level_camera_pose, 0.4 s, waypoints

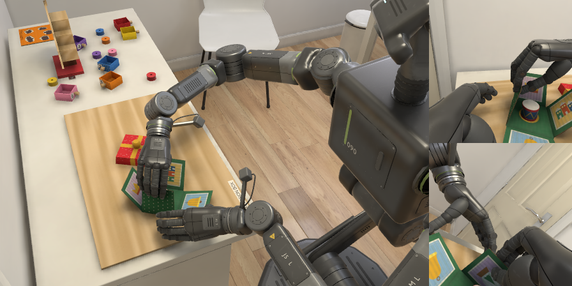R -127 783 644, -8 86 -50, 6 -49 -87, 0, tips 15 40 124, 21 54 125, 4 52 124, -12 48 122, -28 50 109. L -65 824 611, -44 68 58, 89 26 37, 96, tips 15 21 118, 21 -115 119, 4 -115 120, -12 -116 117, -28 -113 96. Base. Camera 1664, 1 69 72, 100 -1 0
R468696411492586450506451413000t500500500i500500500m500500500r500500500l500500500 L484706403456568558589526537096t500500500i500500500m500500500r500500500l500500500 B500500500

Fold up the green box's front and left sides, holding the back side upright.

R468696411493587451506451413000t498506498i499494498m500499499r500497499l501500500 L478700404462568563591516538096
